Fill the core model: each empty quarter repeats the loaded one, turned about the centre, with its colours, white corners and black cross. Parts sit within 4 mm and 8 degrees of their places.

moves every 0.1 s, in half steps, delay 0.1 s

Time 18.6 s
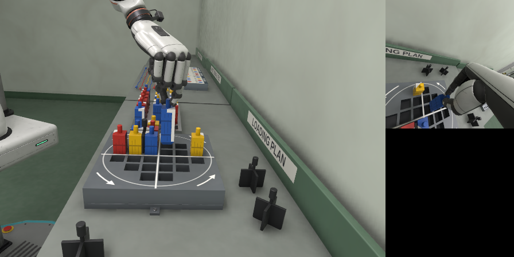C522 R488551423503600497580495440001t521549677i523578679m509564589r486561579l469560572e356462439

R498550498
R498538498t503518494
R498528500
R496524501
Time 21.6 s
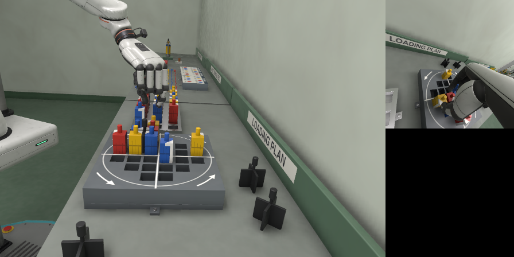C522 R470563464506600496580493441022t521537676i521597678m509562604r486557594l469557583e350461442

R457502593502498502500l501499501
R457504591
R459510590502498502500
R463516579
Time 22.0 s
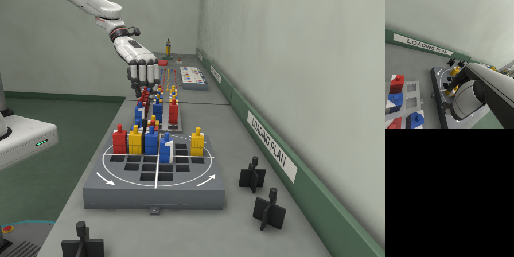C522 R461564485506600496581492442021t521537676i521597678m509562605r486557594l470555584e351462445

R470522562502498502500
R481526540
R489526520
R495514507
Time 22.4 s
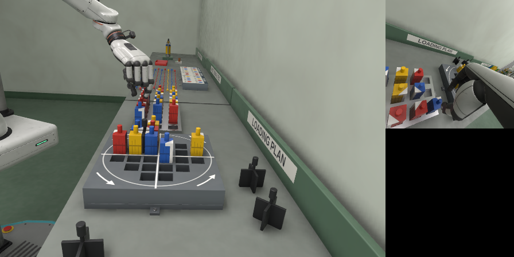C522 R455568499507600496581492442021t521537676i521597678m509562605r486557594l470555584e354462451

hold
hold
hold
R500506500t500502500i500498500
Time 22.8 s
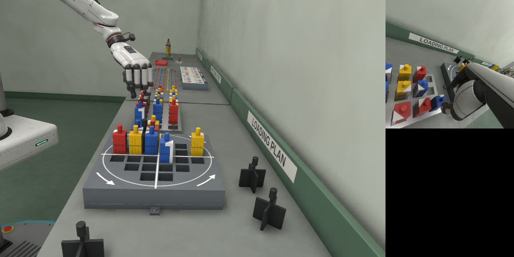C522 R454570501506600497581493442021t521537676i521597678m509562605r486557594l470555584e355463451

R500512502t500504500i500495500
R500516502500500498500
R500516500t500503500i500495500
R500516498t500503500i500495500
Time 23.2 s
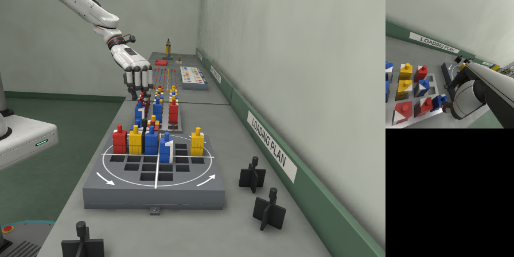C522 R454573501506600497581493442016t521540676i522593678m509562605r486557594l470555584e356463453

R500514498t500503500i500495500
R498512498t500503500i500495500
R498508498t500503500i501495500
Rt500503500i501495500
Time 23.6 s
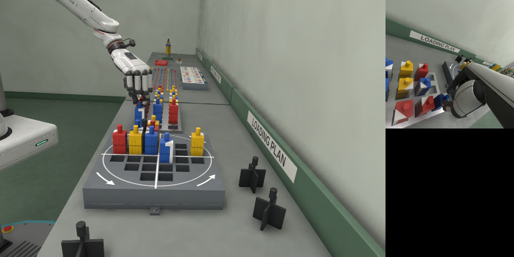C522 R454576501507600497581493443010t521543676i522587678m509562605r486557594l470555584e357463454

R500500498t500504500i501495500
Rt500504500i500495500
Rt499504500i500495500
Rt500499500i500499500
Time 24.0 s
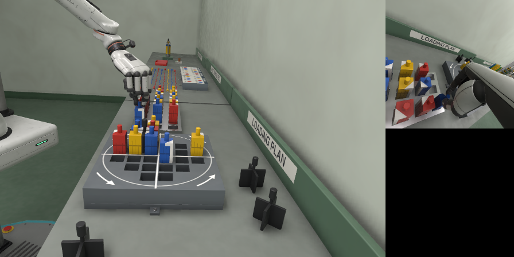C522 R454577501507600497581493442003t522547676i523582678m509562605r486557594l470555584e357463454

Rt500505498i501493497m500500499r500500498l500501499
R498496498t501511496i502488495m500499495r500500496l501501497
R498484498t502516495i503485494r500500496l501501496
R500468498m500500495r500500496l501501496
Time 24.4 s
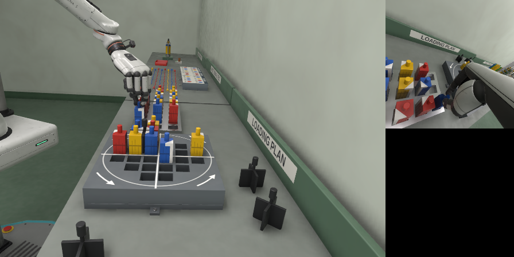C522 R454577501507600497581493442001t521548676i523579678m509562603r486557592l470556583e357463454

R500448500i502486495m500500495r500500496l501501496
R500434498500498500500m500500496r500500496l500501497
R504424487500492500500m500500496r500501496l500501497
R512424476500484500500m500500496r500501496l500501497
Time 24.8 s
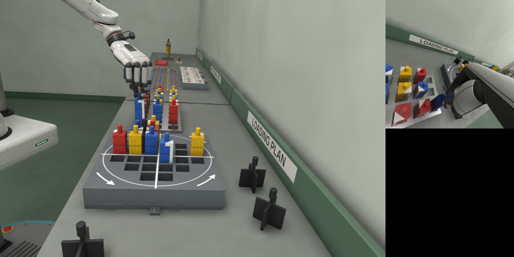C522 R454567501507600497582493443000t521549676i523578678m509562597r486557587l470557578e354462450

R517436467500474502500
R518450460500468502500m500500496r499501496l500501497
R519460456500466500500
R521464456500464498500m500501497r499502498l500501498
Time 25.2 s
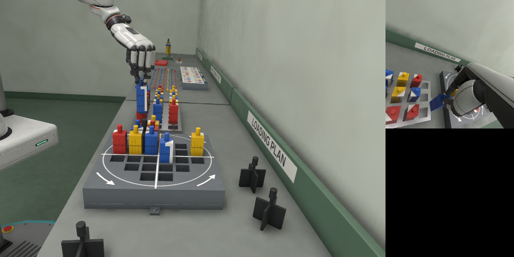C522 R457553495506600498591494459000t521549676i523578678m509562592r486558582l470559574e345461441

R522470452502464498500
R522474450502466500500m500502499r500502499
R522476450502466500500
R522478450500464498500
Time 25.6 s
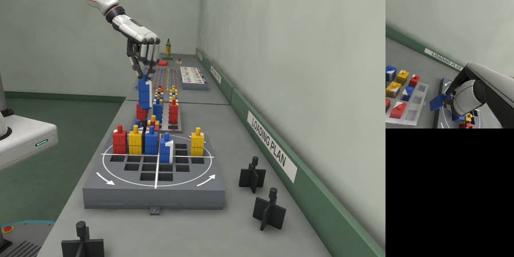C522 R462546485506600500599494485001t521549676i523578678m509564589r486560580l469560572e337461436

R522480450500466498500
R522482452502470498500
R520486454502472498500
R520488454500470500500
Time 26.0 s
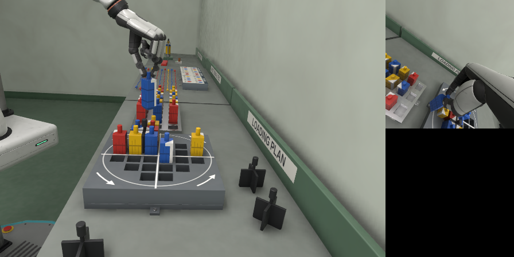C522 R467542474506600502599494511001t521549676i523578678m510564589r486560580l469560572e333461436

R520488454500470500500
R520490454502470500500
R520492454502470498500
R524492449500466498500
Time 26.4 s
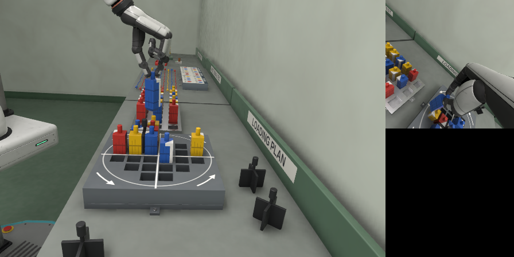C522 R472540464506600503594494533001t521549676i523578678m510564589r486560580l469560572e337461438

R525492447500464498500
R525496445500464500500
R525498445500464500500
R525500445500464500500
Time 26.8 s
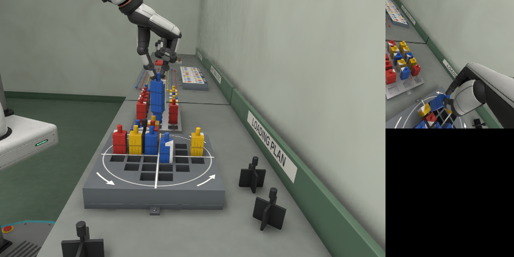C522 R478539453506600504583493556001t521549676i523578678m510564589r486560580l469560572e348461438

R525504447500466500500
R525510445500468500500
R523516447500470502500
R517520458500480502500
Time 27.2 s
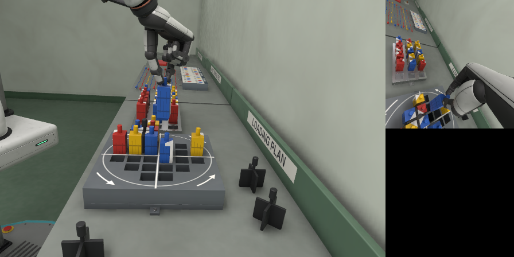C522 R483540443505600505567493574001t521549676i523578678m510564589r486560580l469560572e363464434

R510522476500492500500
R502512489500498500500
R497502496
hold
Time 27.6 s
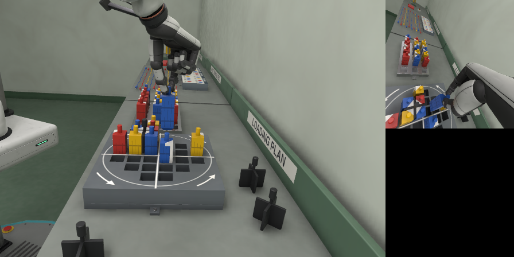C522 R486545435503600507557493582001t521549676i523578678m510564589r486560580l469560572e372466430

hold
hold
hold
hold
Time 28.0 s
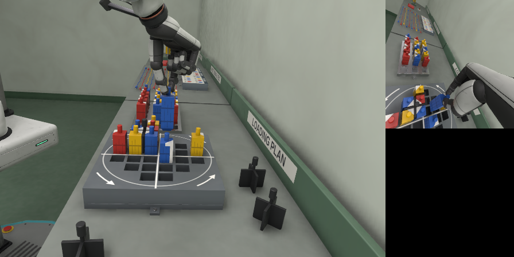C522 R486545435503600506558493582001t521549676i523578678m510564589r486560580l469560572e372466430

R496498501
hold
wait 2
R500512500496500501500
R502528502494500501500
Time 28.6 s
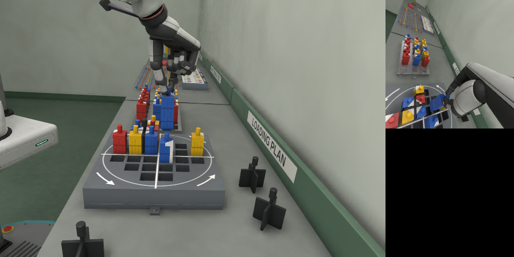C522 R486545435503600506558493581001t521549676i523578678m510564589r486560580l469560572e371466430

R502546502
R500556498
R498558498
R496552499
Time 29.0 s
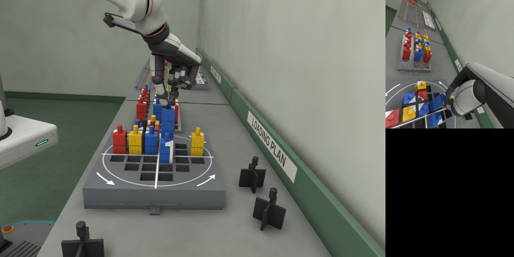C522 R487556435502600504557496582001t521549676i523578678m510564589r486560580l469560572e374467430

R496540499
R496528499
R498522498
R498524500
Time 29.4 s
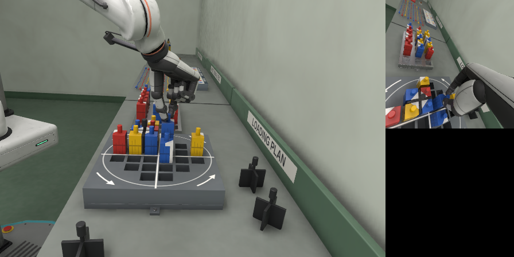C522 R487565435502600504558496582001t521549676i523578678m510564589r486560580l469560572e376468429

R498530500
R496534501
R496530499
R496522499t503516496i502487496r499501499
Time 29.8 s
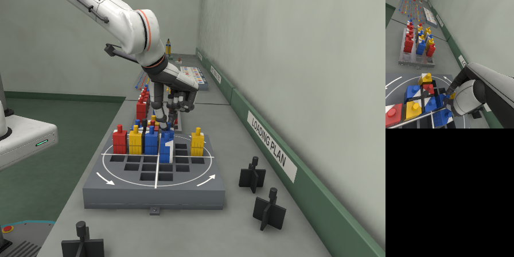C522 R487571435502600504558496582001t521549676i523578678m510564589r486560580l469560572e379469429

R498510498
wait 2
R498500500
Rt502510497i502489496
Rt501504499i501496499
R498498500t500499500i500501500
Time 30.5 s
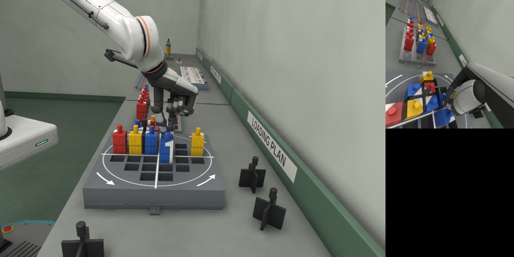C522 R487575435503600504557495582001t522550676i523579678m510564589r485561579l469560572e380470428

Rt500499500
R498494500t500499500i499502500
R496482501t500498500i499502500
R495470507t500495500i499508500m500499502r500499502l500499502
R491462530t500489500i499513500m500501505l500500504
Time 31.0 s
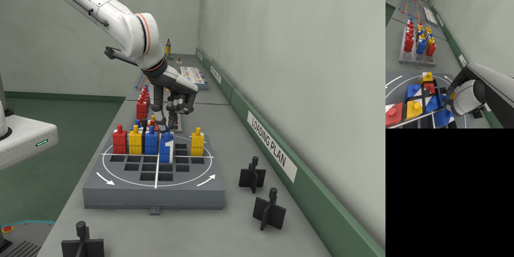C522 R487572436503600504558496582005t522546676i522582678m510564589r485561579l469560572e379469429

R485462555t500490500i499513500m499499507r500497508l500498505
R481474578t500495500m499498511r500498506l501497508
R477488591
R476496596502500500500m500500503r500500503l501500502
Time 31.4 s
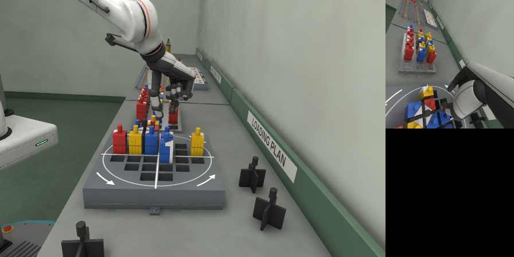C522 R484566449503600503558496582021t521537676i521597678m509562600r486558587l469556580e373467433

R476496597m500500503r500500503l501500502
R476498597r500500503l501500502
R474498598m500500503r500500503
R476496597m500500502r500500503l501499502
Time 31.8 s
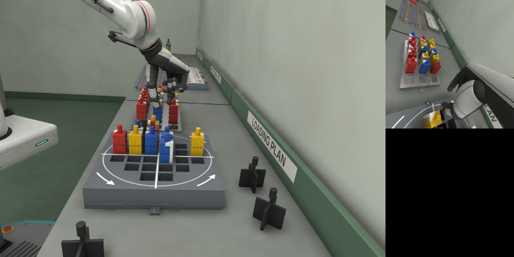C522 R479566471502600504558496582021t521537676i521597678m509562604r486558591l469556583e368465438

R476498597504500499500
R476498596
R476498596r500500501
R476498596
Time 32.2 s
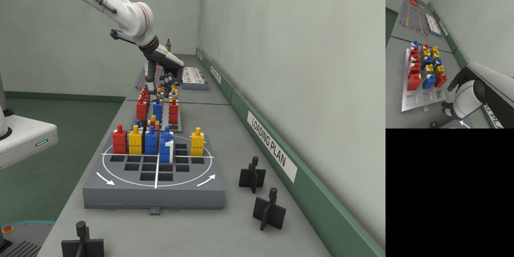C522 R475566493502600504558495582021t522537676i521597678m509561605r486557593l470555585e365464442

R477500591
R479506581
R483512566
R489516542
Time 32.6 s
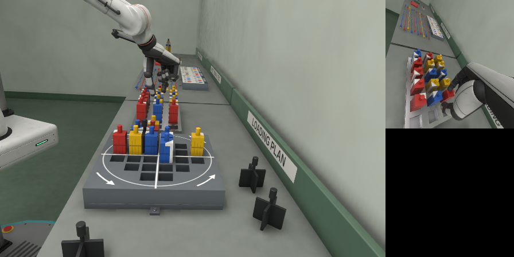C522 R470567512502600504558495582021t522537676i521597678m509562605r486557594l470555585e364464446

R492518524
R495512509
hold
hold
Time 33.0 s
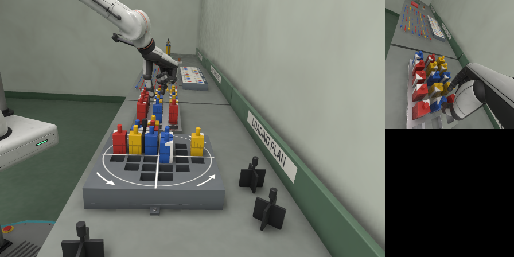C522 R469570518503600505558494582021t522537676i521597678m509561605r486557594l470555585e366465448

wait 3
R500498498
hold
R500498498
hold
hold
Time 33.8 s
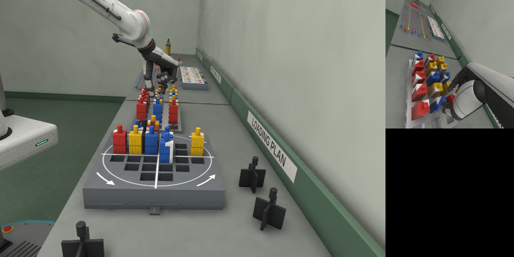C522 R470570518503600505558494581021t522537676i521597678m509561605r486557594l470555585e366465448

R499504496502500500500t500502500i500496499
R501510492t500504500i500493499
R501514492502500498500t500504500i500495500
R499514496t500504500i500496500
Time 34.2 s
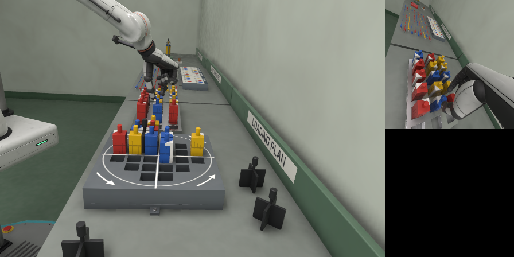C522 R470572517503600506558493581016t522540676i522592678m509562605r486557594l470555585e367465448

R497516496t500503500i500496500
R498518498t499504500i500495500
R498514498i500496500
R498508498t500504500i501495500
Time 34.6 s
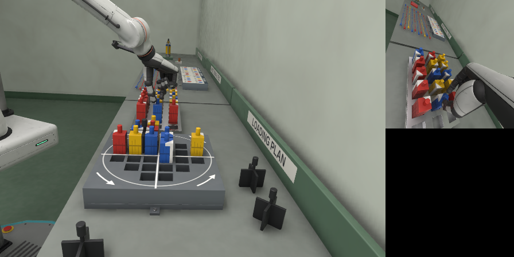C522 R470576516504600507558492581009t521544676i522588678m509562605r486557594l470555585e368465449

R498502498t500504500i500495500
Rt500504500i500495500
Rt500504500i500495500
Rt500504500i501495500
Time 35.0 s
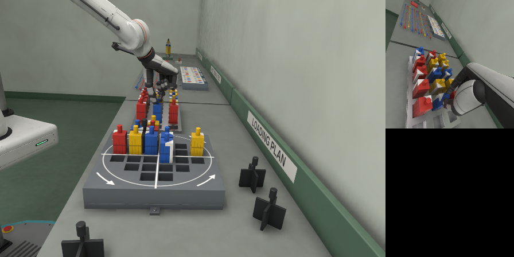C522 R470577516504600507558492581002t521549677i522582678m509562605r486557594l470555585e368465449

Rt500502499i500496499
Rt501508497i502491496m500500497r500500497l500501497
R498498498t501514495i502486494m500499495r500500496l501500496
R500484498t502516495i503486495r500500496l501501496
R500464498m500500495r500500496l501501496
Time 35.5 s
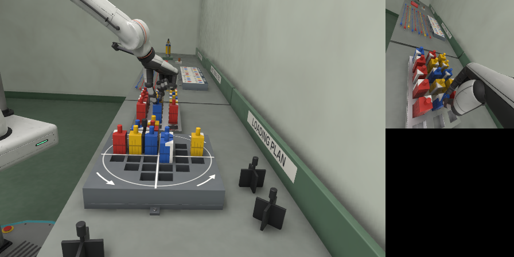C522 R470577516504600507558493581000t521550676i523580678m509562603r486557591l470556582e368465449

R498442498i502486495m500500495r500500496l501501496
R499428496m500500496r500501496l501501497
R505414481m500500496r500501496l500501497
R511410459m500500496r500501496l500501497
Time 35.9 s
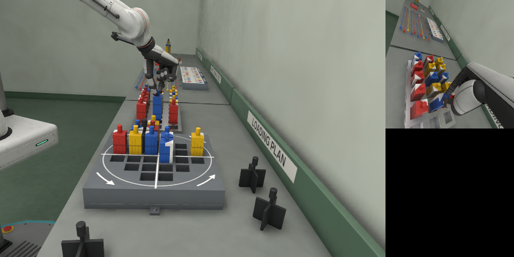C522 R470566516504600507558492581000t522550676i523580678m509561597r486558586l470557577e364464447

R517420436m500500496r500501496l500501497
R523434419500500502500m500501496l500501497
R527448408r499502498l500501498
R530456402m500501497
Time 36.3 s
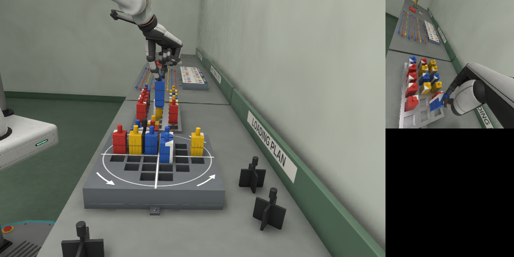C522 R473551506504600507558492581000t522550676i523580678m509562592r486559581l469558574e359463443

R529466398
R529474396
R529482396
R531486395
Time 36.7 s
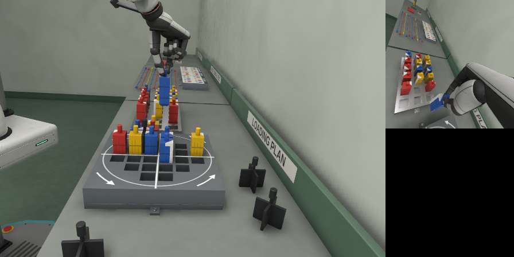C522 R480541482504600507558492581000t522550676i523580678m509563589r486560580l469559573e361463440

R531492395
R530496393
R528500394
R529500396m500501500r500501499
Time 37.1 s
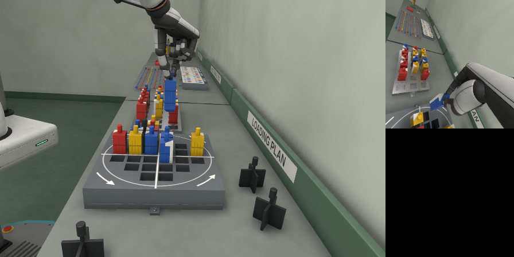C522 R487539459504600507558492581000t522550676i523580678m509563589r486560580l469559573e367465436

R531498395
R530498393
R529500396
R527504400498502500500
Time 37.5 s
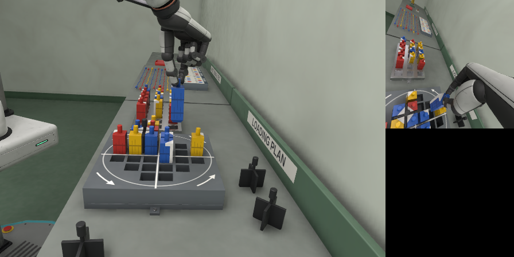C522 R493539436503600507558492581000t522550676i523580678m509564589r486561580l469559572e377468429

R523510411
R518516428
R512520451
R505520473
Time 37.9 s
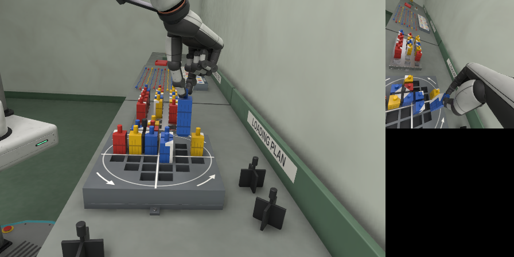C522 R499542416503600507558493581000t522550676i523580678m509564589r486561580l469559572e386474421

R502512489
R500502498
hold
R496498501
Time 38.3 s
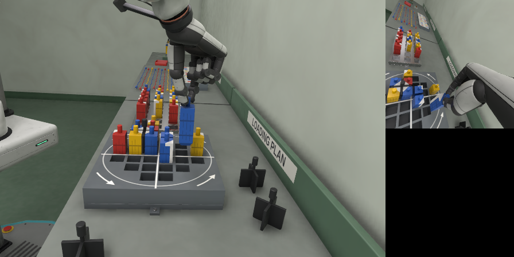C522 R500545413503600507558493581000t522550676i523580678m509564589r486561580l469559572e388476419

R496500501
R496512501498498500500
R496528501
R496548501498496500500
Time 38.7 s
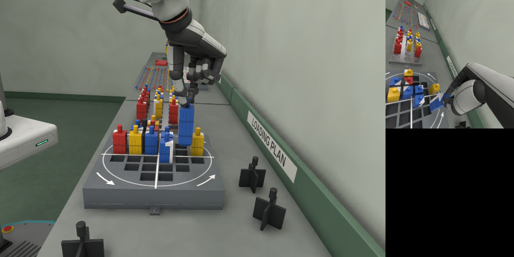C522 R500546413503600506558494581000t522550676i523580678m509564589r486561580l469559572e388476419

R496558501498496500500
R496560501
R498548498
R498536498
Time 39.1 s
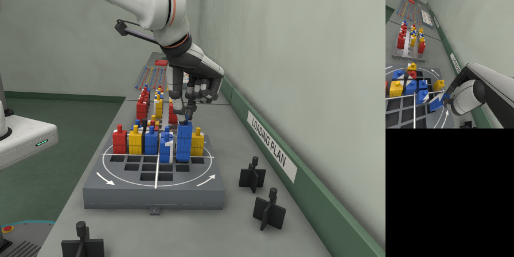C522 R499559413502600505556495583000t522550676i523580678m509564589r486561580l469559572e390477419

R498528500
R496524501
R498524500
R498530500
